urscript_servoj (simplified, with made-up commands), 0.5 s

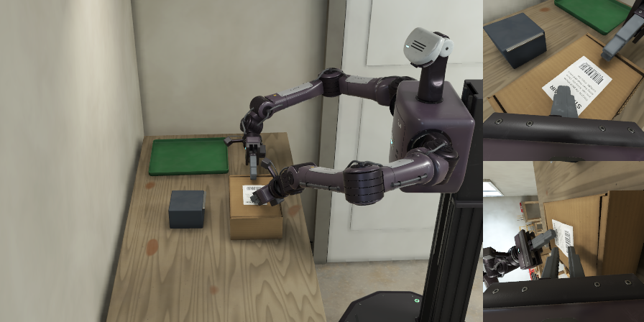R joints 79 45 -89 74 -44 51 -49, 581 -88 116, -5 90 -43, 5 -42 -90, 14. L joints 105 42 -122 110 -19 -15 -73, 574 30 100, 56 -52 -65, -69 -73 0, 0. Torso joints 653. Base. Camera 555 1724 1241, 3 -86 -51, -100 -3 -1
right: servoj([1.3829, 0.7812, -1.5558, 1.2840, -0.7593, 0.8827, -0.8619])
right: rq_move(222)
left: servoj([1.8304, 0.7365, -2.1321, 1.9228, -0.3231, -0.2588, -1.2785])
left: rq_move(255)
set_torso([0.653])
set_base([0.000, 0.000, 0.0000])

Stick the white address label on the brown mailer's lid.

right: servoj([1.5644, 0.9392, -1.6028, 1.4236, -0.8684, 0.8570, -0.9798])
right: rq_move(118)
left: servoj([1.8220, 0.6376, -2.0808, 1.8882, -0.3849, -0.2840, -1.2001])
left: rq_move(254)
set_base([0.000, 0.000, -0.0003])
